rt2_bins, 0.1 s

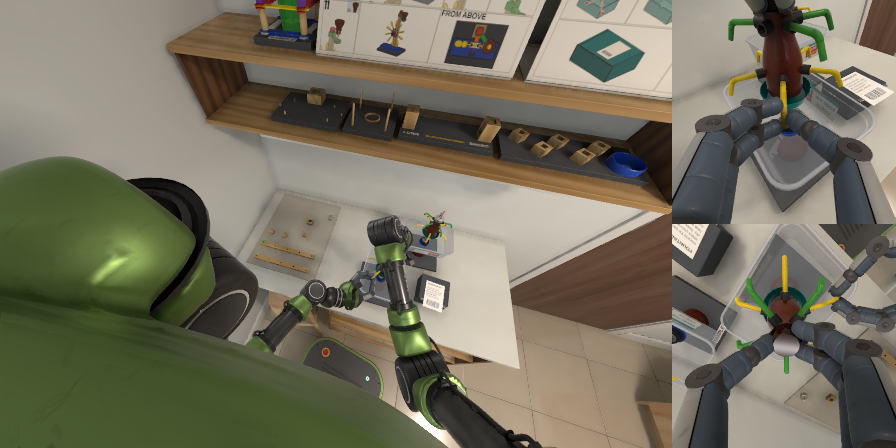R 482 26 295, 0 0 -100, -80 59 0, 14, tips 0 -16 145, 12 15 146, -12 16 146. L 406 59 216, 87 -34 -35, -42 -89 -18, 1, tips 0 10 146, 12 -9 146, -12 -7 147. Base. Camera 94 35 1019, 48 26 -83, 48 -88 0

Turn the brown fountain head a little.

0 128 128 128 128 128 128 254 128 128 128 128 128 128 128 128 128 129 127 128 128 128 128 255 128 125 127 128 130 127 128 129 127 128 128 128
